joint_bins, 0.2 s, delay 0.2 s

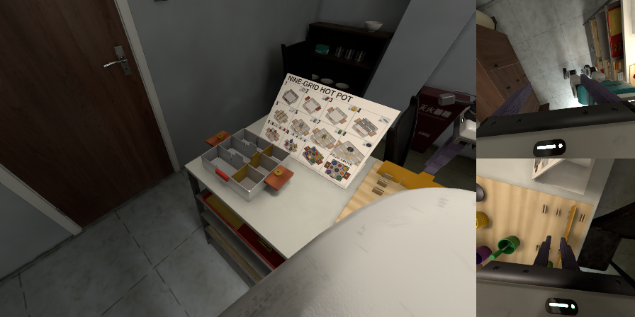R joints 48 117 -82 72 -61 69 -64, 131 -749 152, 0 1 -100, 26 -97 -1, 24. L joints -1 130 40 100 -40 111 -144, 301 322 496, 0 0 -100, 0 -100 0, 128. Torso joints 402. Base. Head -34 45. Camera 137 -46 574, 59 -40 -70, -57 -82 0

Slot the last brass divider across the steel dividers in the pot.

128 122 125 116 131 130 126 47 128 128 128 128 128 128 128 255 128 128 128 128 128 128
